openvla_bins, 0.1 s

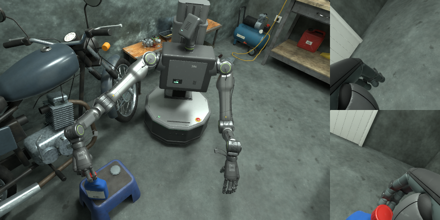R -382 339 1125, 7 80 60, 36 54 -76, 31, tips 18 32 148, 28 81 149, 7 81 148, -12 51 67, -26 50 61. L 365 446 1342, -9 70 71, 3 -71 71, 114, tips 18 13 147, 25 -124 148, 5 -124 149, -15 -125 145, -33 -123 122. Camera 1527, 9 -70 -70

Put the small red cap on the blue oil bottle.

128 129 128 128 128 128 36 128 128 128 128 128 128 128 128 128 128 128 128 128 128 128 128 128 128 128 128 128 255 128 128 128 128 128 128 128 128 128 128 128 128 128 128 128
